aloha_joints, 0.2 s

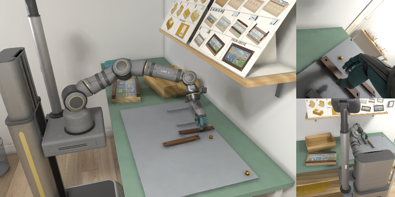R joints -12 62 -51 55 8 64 72, 598 -208 40, 0 0 -100, 1 -100 0, 31, tips 12 18 105, 18 61 105, 4 62 105. Torso joints 438. Base. Camera 184 -1011 631, 19 87 -45, 97 -23 -3
[-0.205, 1.080, -0.882, 0.961, 0.144, 1.118, 1.264, 0.39, 0.012, 0.018, 0.105, 0.018, 0.061, 0.105, 0.004, 0.062, 0.105, 0.438, 0.000, 0.000, 0.000]

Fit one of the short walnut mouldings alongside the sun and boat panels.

[-0.207, 1.079, -0.882, 0.968, 0.143, 1.111, 1.265, 0.39, 0.012, 0.018, 0.105, 0.017, 0.061, 0.105, 0.004, 0.062, 0.105, 0.438, 0.000, 0.000, 0.000]
